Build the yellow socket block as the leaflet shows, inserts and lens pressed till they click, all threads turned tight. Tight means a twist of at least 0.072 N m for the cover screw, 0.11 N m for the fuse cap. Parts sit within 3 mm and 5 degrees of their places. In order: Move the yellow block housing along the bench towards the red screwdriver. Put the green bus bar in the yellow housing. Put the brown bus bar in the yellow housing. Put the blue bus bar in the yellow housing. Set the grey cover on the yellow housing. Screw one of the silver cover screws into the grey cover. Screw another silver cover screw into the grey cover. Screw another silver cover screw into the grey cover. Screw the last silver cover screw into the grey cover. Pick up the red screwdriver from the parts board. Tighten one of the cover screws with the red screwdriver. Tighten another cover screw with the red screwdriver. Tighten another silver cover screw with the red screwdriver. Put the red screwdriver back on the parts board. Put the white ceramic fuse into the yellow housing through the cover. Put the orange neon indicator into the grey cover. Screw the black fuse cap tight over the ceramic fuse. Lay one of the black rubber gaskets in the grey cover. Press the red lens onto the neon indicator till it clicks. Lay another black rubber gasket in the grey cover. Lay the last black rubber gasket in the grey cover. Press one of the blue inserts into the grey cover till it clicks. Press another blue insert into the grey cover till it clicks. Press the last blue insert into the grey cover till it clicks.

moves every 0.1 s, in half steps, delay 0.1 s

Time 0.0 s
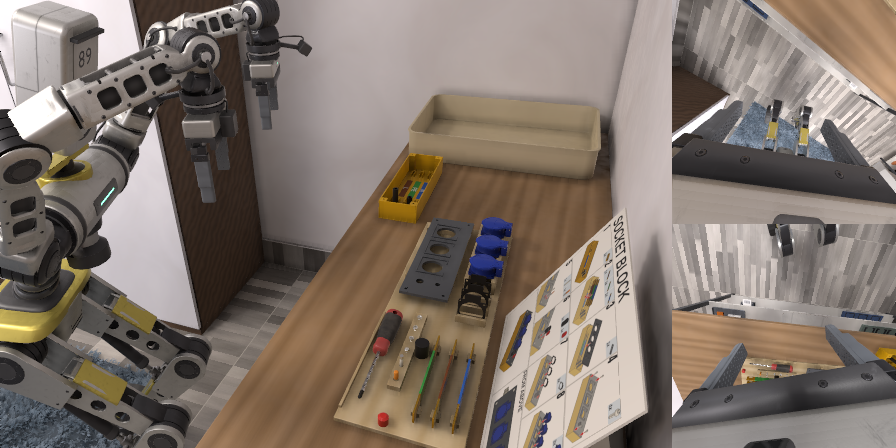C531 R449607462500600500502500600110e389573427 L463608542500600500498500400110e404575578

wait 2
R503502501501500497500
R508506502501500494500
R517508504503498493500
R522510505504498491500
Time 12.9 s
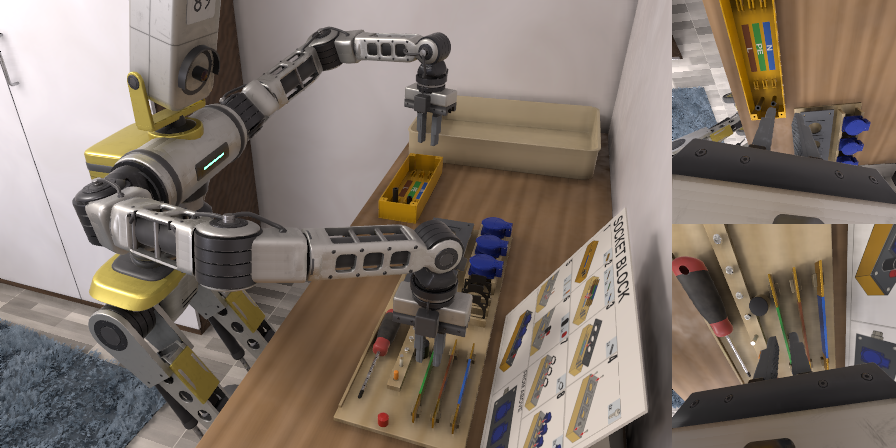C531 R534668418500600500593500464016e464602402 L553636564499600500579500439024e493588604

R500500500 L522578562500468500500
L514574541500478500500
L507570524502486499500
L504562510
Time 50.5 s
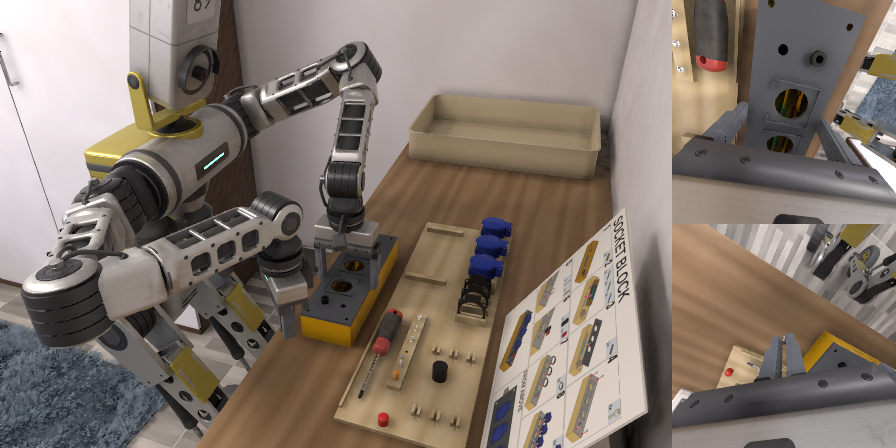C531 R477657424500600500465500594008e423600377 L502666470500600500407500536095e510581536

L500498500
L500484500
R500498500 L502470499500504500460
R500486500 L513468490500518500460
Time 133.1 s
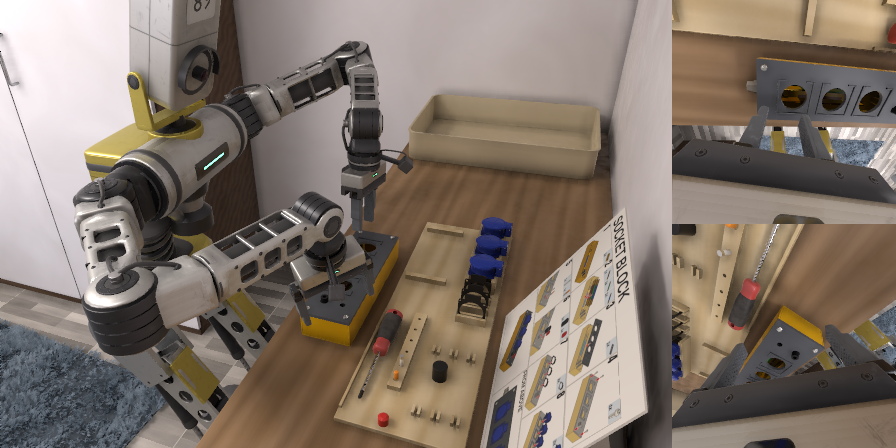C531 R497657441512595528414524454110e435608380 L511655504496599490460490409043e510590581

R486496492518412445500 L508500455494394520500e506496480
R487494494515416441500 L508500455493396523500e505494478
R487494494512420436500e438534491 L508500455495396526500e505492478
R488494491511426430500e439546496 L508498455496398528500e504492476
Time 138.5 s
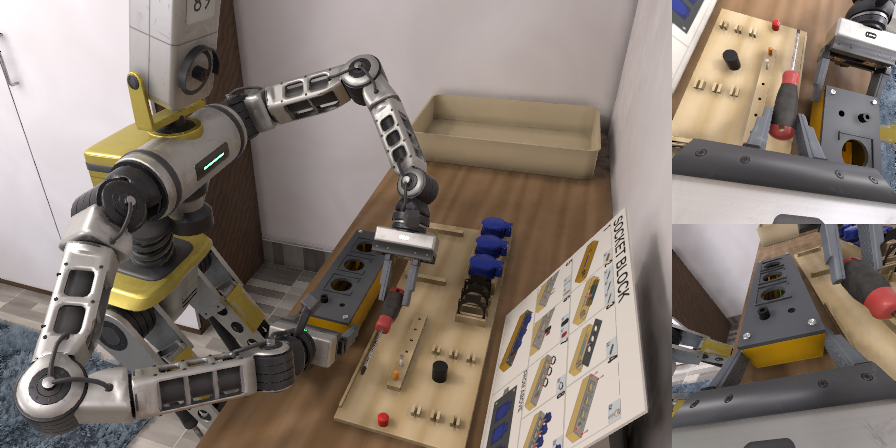C531 R493672448535538586593500462095e405642380 L523661451475574438407500537032e515589544

L523428575495514489500
L519432568491526475500
L515436566486540462500
L509436567479556447500
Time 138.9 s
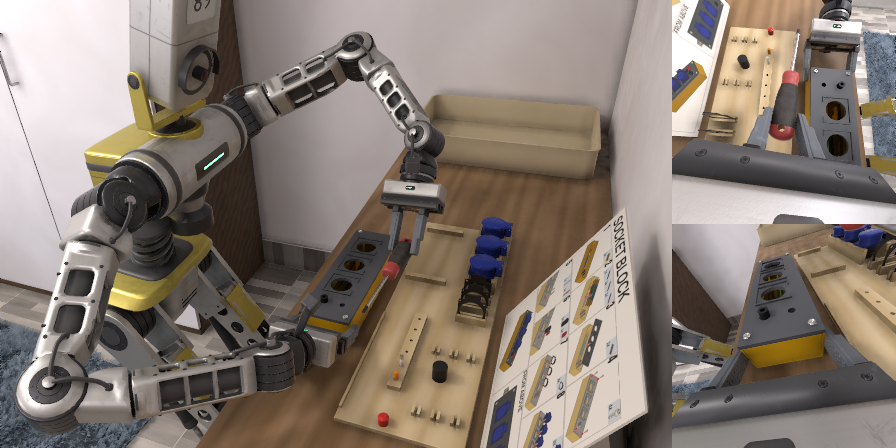C531 R493672448535538586593500463095e405642380 L528645467477575437415516550032e512581561

L505436570476568435500e477500585
L503438566477572428500e474502577
L503444562478574427500
L501452558480574425500
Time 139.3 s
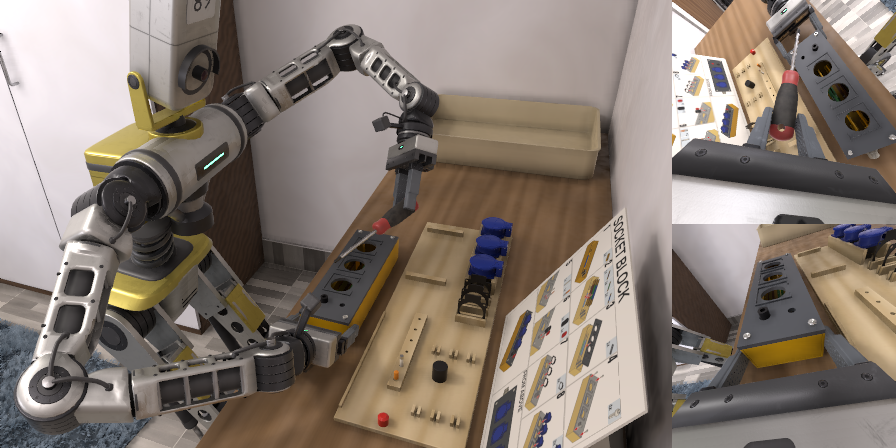C531 R493672448535537586593500463095e405642380 L529632482482574435468558575032e507581579

L499458552482574424500
L496466547483574423500
L496472543484574425500
L495478541484572425500e479524541
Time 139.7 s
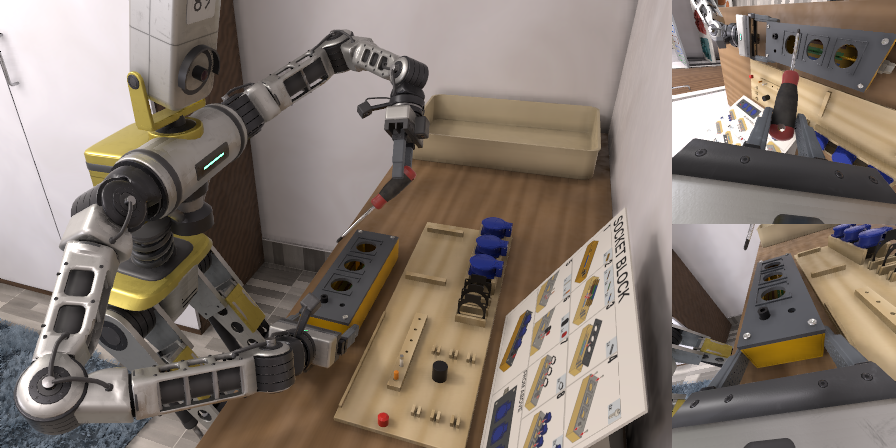C531 R493672448535537586593500463095e405642380 L529623494488574434546563562032e502586592

L493482537484572425500e477524540
L491484536486572424500e478526537
L492486533486568428500e479526534
L494490525491554444500
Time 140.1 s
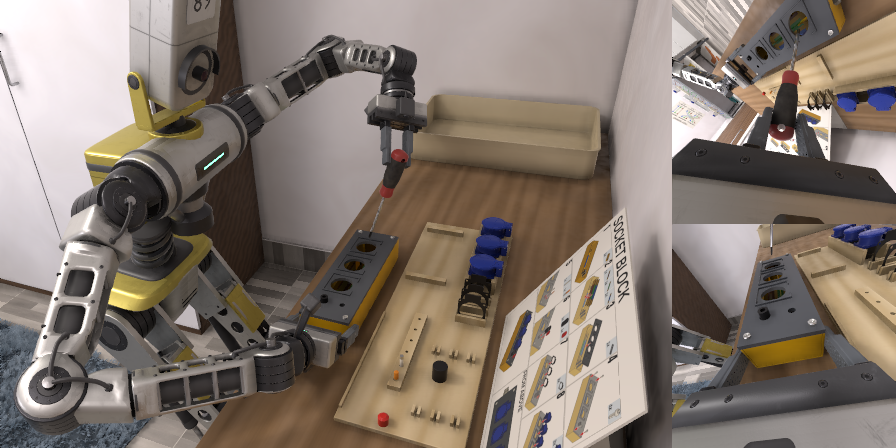C531 R493672448535537586593500463095e405642380 L527619502494572431595524517032e497591601

L495494515496538460500
L497498507499520479500
hold
hold
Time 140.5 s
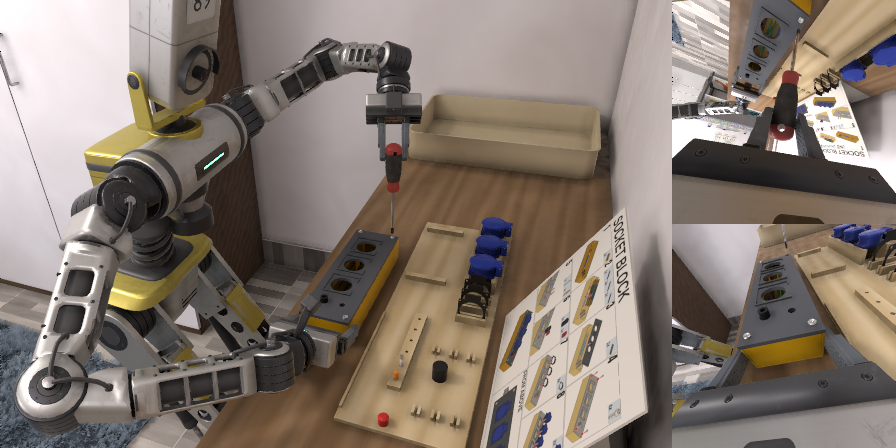C531 R493672448535537586593500463095e405642381 L526618505495571430600500493032e495594605

hold
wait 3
L501508506
L501514513497500499500
L501516509
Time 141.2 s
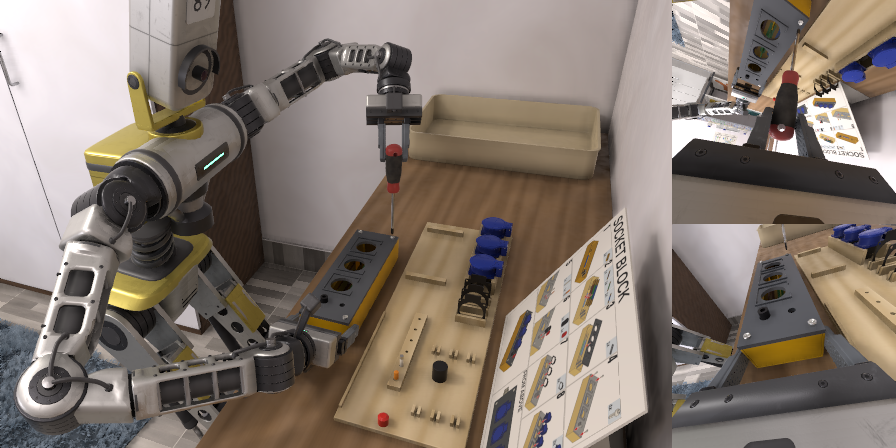C531 R493672448535537586593500463095e405642381 L527619506495571430600500493032e495595605

L499516503
L500514500
L501514502501504502500
L500514500503522501500
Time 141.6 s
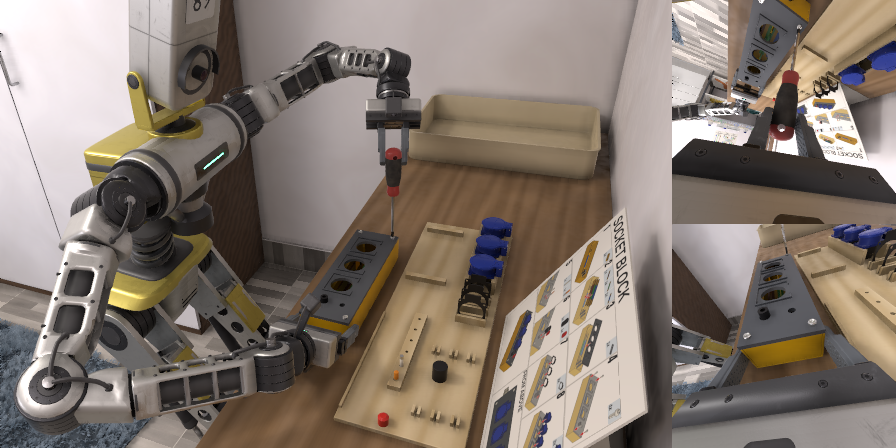C531 R493672448535537586593500463095e405642381 L527621507495570429600500493032e493597607

L500514500503540501500
L500514500503548501500
L499510498502548499500
L499510498502548499500
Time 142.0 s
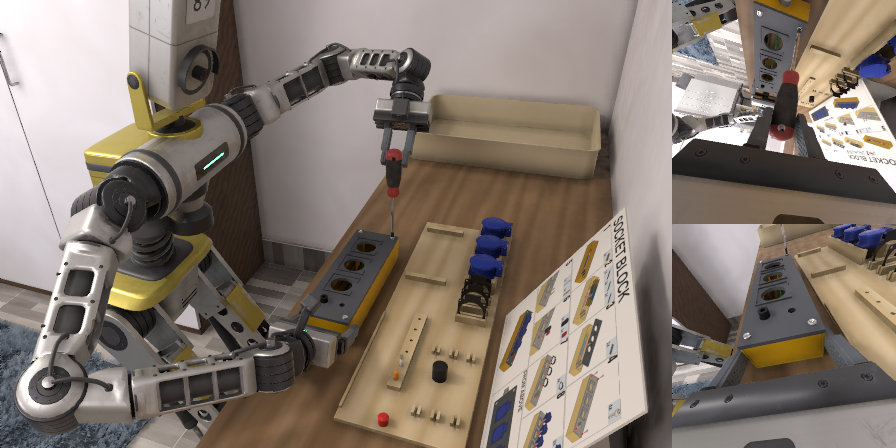C531 R493672448535537586593500463095e405642381 L527622507475570433594500465032e498597602

L500510500502550499500e537494449
L500510500500552500500e535492446
L499510498502552499500
L499510498501552497500
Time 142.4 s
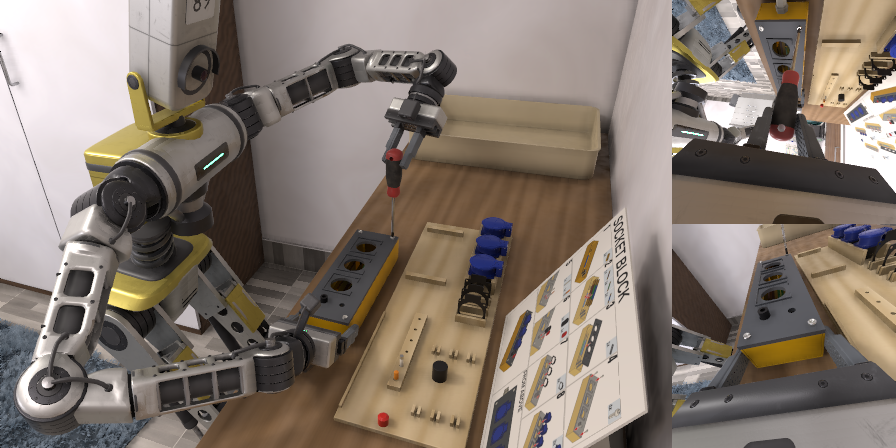C531 R493672448535537586593500462095e405642381 L527622507453570446576501434032e506595592

R502500499 L499510498499550498500
L500510500500532500500
hold
L498510501499506498500
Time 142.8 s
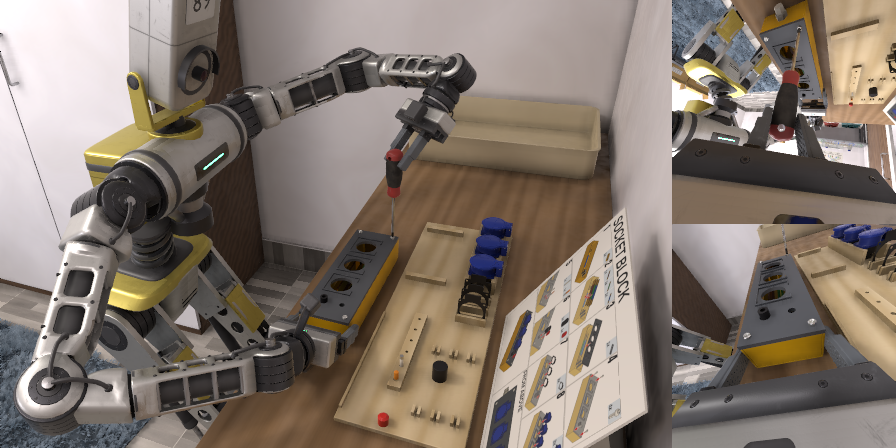C531 R493672448535537586593500462096e405642380 L527622507441570460556501417032e511595581

hold
hold
L499510498502494499500
L499508498502486499500
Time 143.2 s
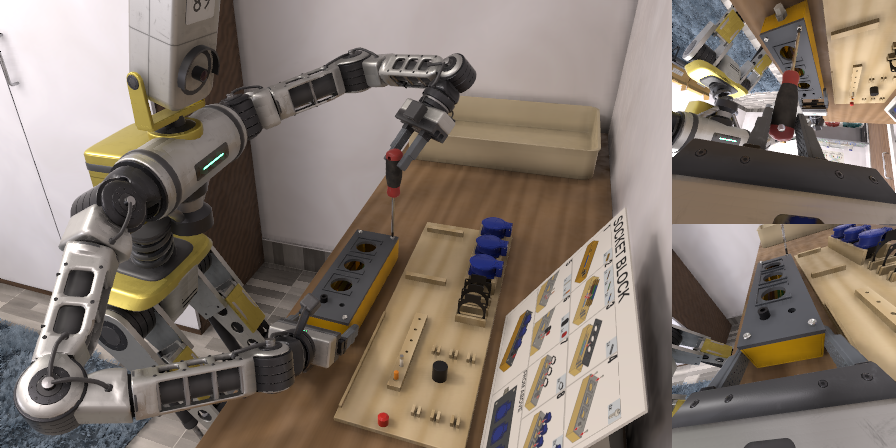C531 R493672448535537586593500462095e405642381 L527622507441570460556500417032e511595581

L500500500500488500500
L498490501500492500500
L482480504500476500500
L463476509500454500500
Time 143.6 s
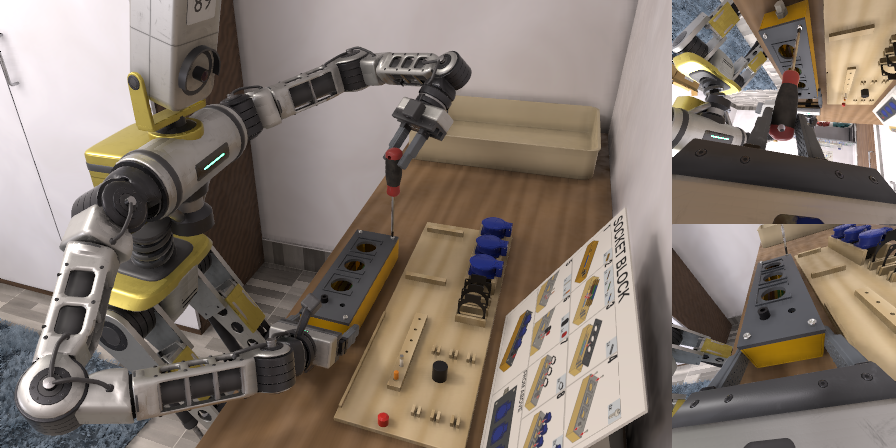C531 R493672448534537586593500463095e405642380 L526620507445570455564501423032e510595584

L448484515500434500500e429498605
L441494518500420500500
L441498518500424500500
L451500516498438501500
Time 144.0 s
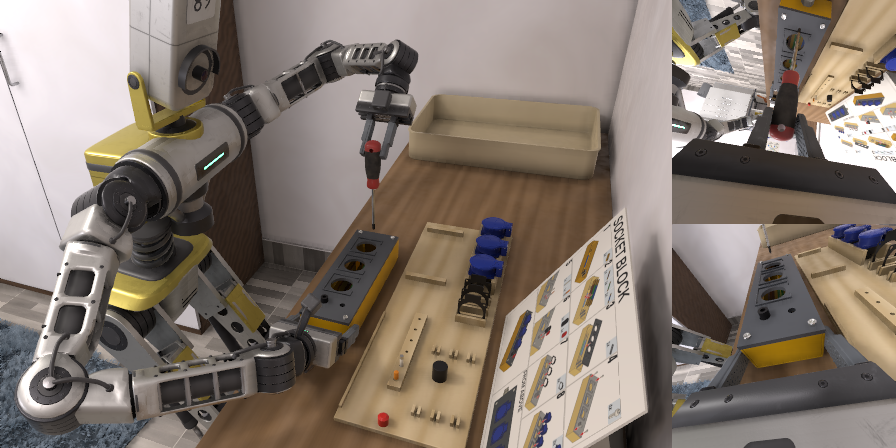C531 R493672448535537586593500463095e405642381 L515618510476571434594500465032e496596605

L469502510498460501500
hold
L498500501501496502500
hold
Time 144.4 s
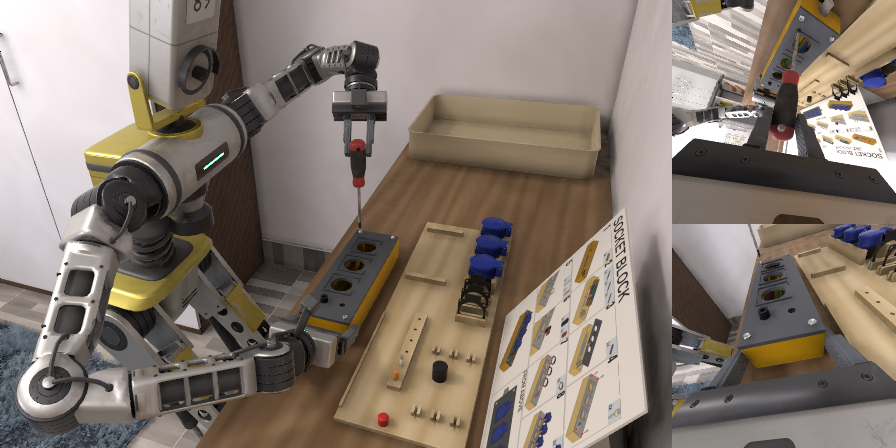C531 R493672448535537586593500463095e405642381 L509618512492570429599500489032e485600614

hold
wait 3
L501508509
L504516514498500501500
L502516511
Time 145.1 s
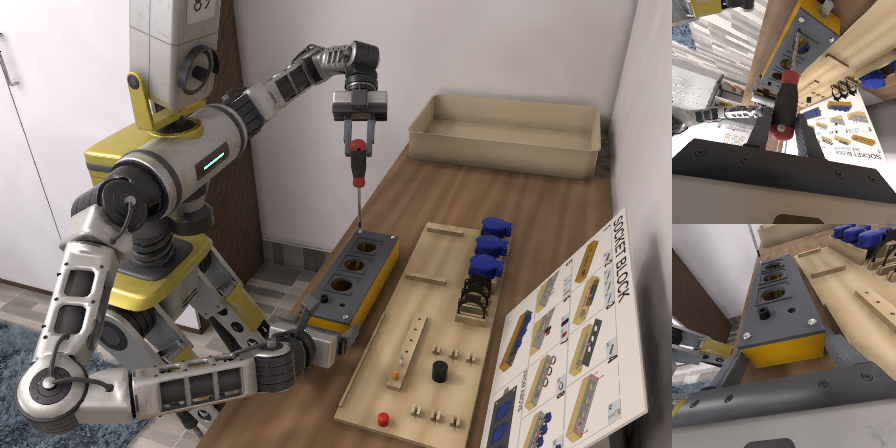C531 R493672448535537586593500463095e405642381 L509619512492570429599500490032e485600615

L500514504
L500514500
L500512500500504500500
L500512500500522500500
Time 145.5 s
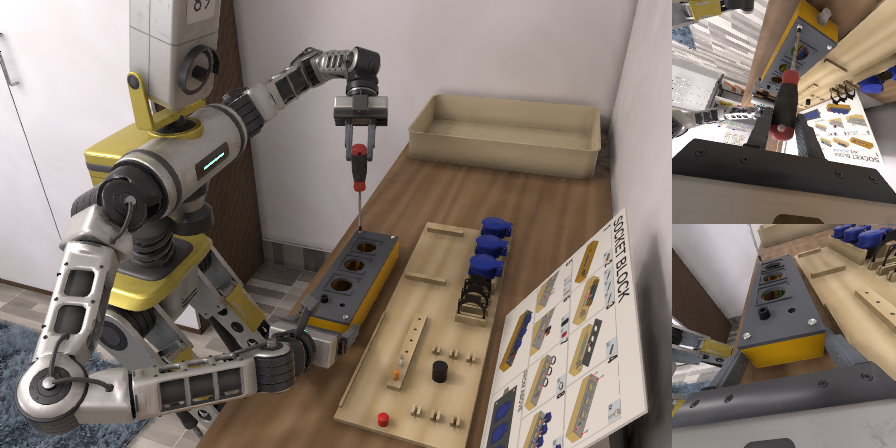C531 R493672448535537586593500463095e405642381 L510621514492570429599501490032e483602616

L502512499501540502500
L501512497503548501500
L499510498502548499500
L499510498502550499500e541482463
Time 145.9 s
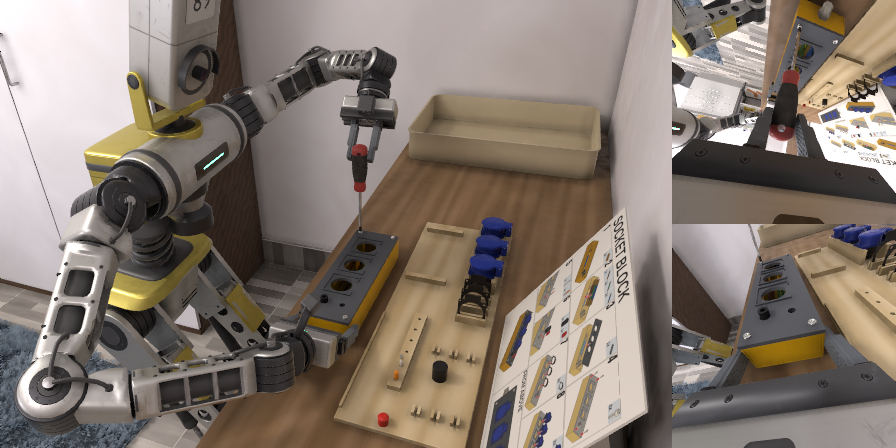C531 R493672448535537586593500463096e405642381 L510622514475569432594501466032e489600612

L500510500502550499500e542482458
L499510498502552499500e543488455
L500510500502552499500e544490449
L498510501502552499500e542488446
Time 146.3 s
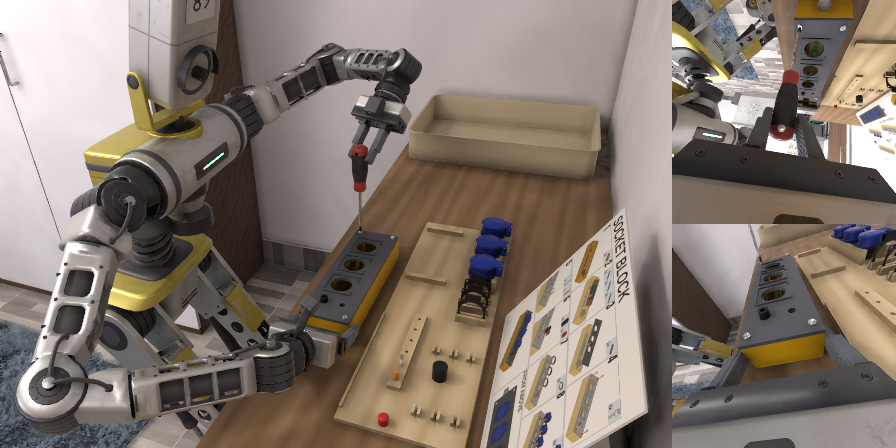C531 R493672448535537586593500463096e405642381 L510622514453569445576501435032e497597603

L498510501501550497500
L497510499501534497500
hold
hold
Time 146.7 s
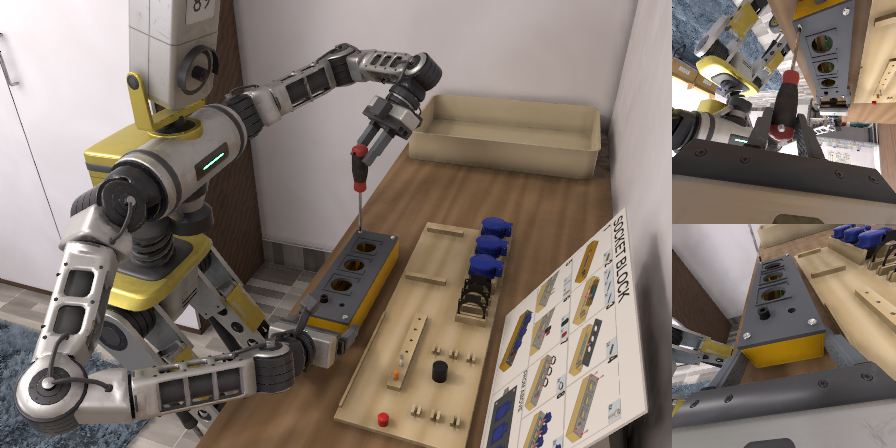C531 R493672448535537586593500463096e405642381 L510622514439569462553501415032e504595594

hold
L500510500502494499500
L500508500500486500500
L500500500500488500500
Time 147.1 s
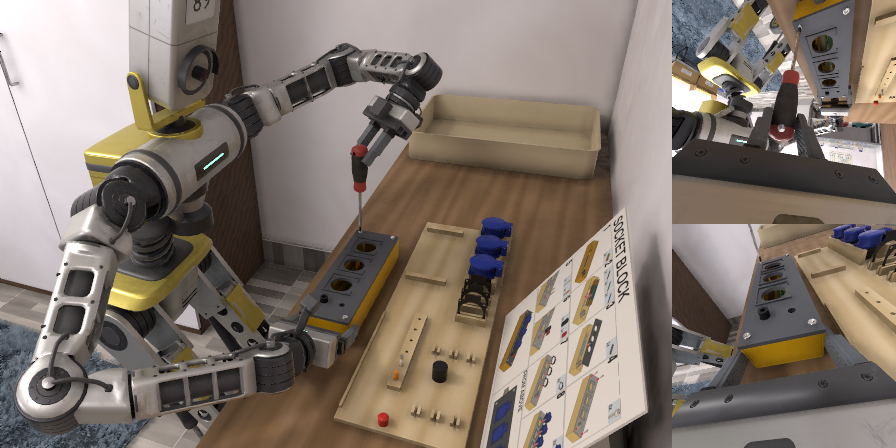C531 R493672448535537586593500463096e405642381 L510622514439569462554501416032e504595594

L497490495502492499500
L484480463502484499500
L471476426500472500500
L460484400500462500500e505472481
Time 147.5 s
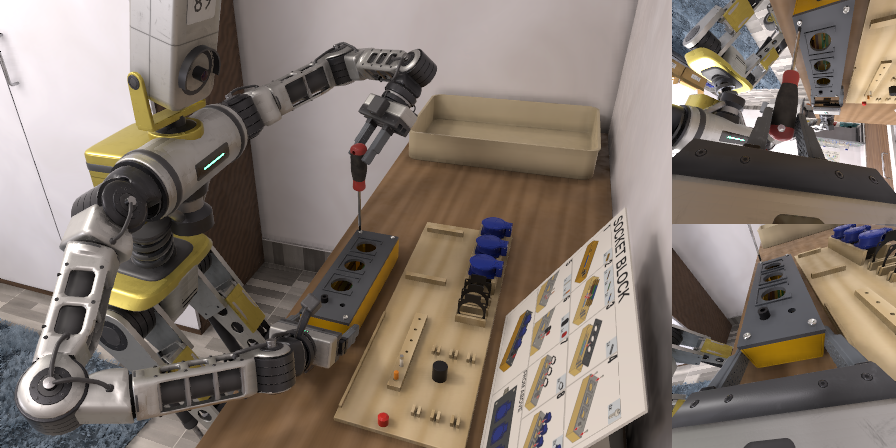C531 R493672448535537586593500463095e405642381 L508620510444570456563501422032e503595595

L454494387499456498500e507464472
L452498384499454498500e509460464
L455498385498454501500e509450450
L455500385498454501500e504434434
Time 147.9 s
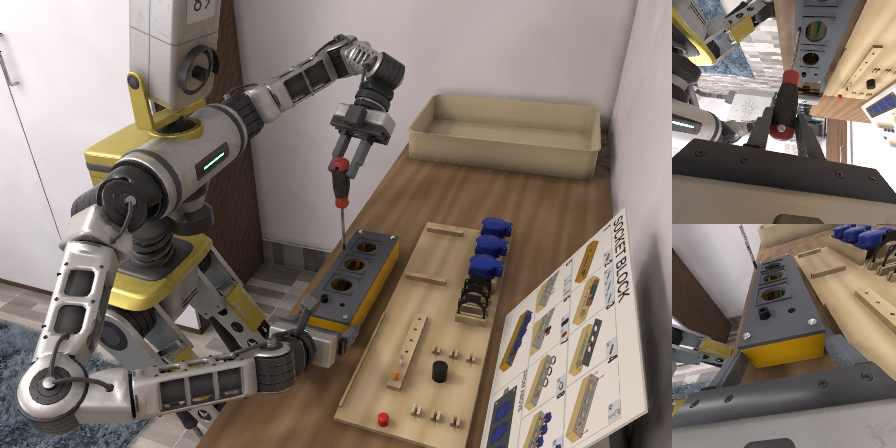C531 R493672448535537586593500463095e405642381 L499618487460570441583501445032e505587589

L455500385498454501500e492412418
L453498386498454501500
L456498391500454500500
L465500413499464498500
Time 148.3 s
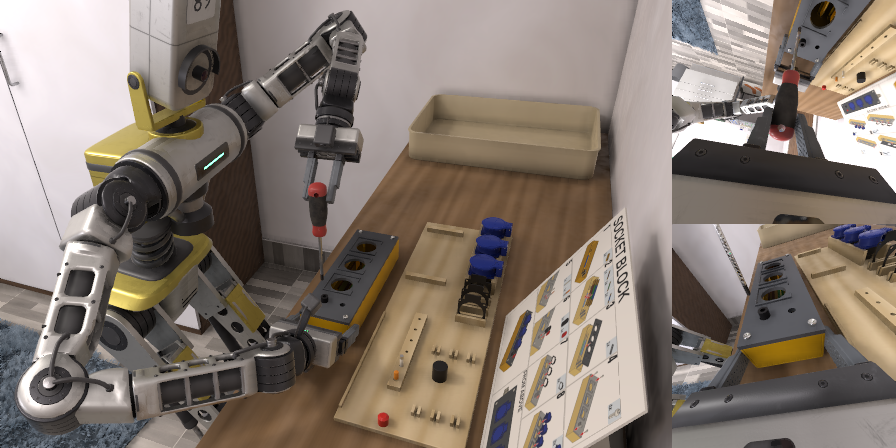C531 R493672448535537586593500463095e405642381 L489618462482570431597502476032e503569571

L477500439499474498500
L491498470498486501500
L499498491
L502500499500498500500
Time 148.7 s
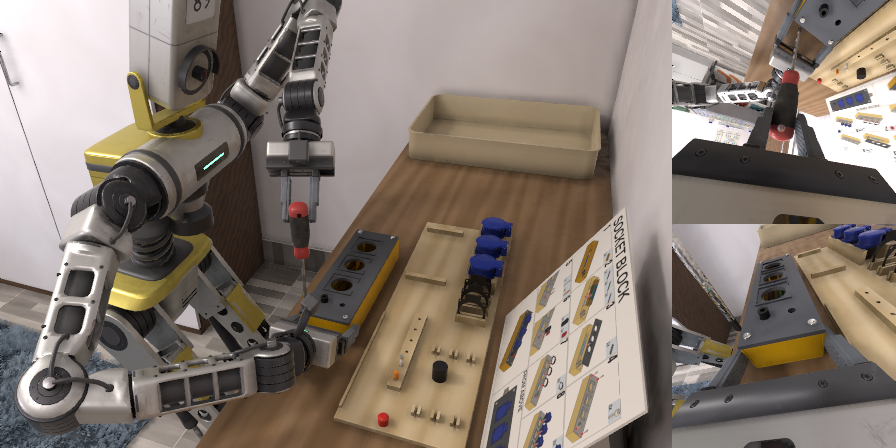C531 R493672448535537586593500463095e405642381 L483618448496570429600501496032e490553554

L500500500
hold
hold
hold
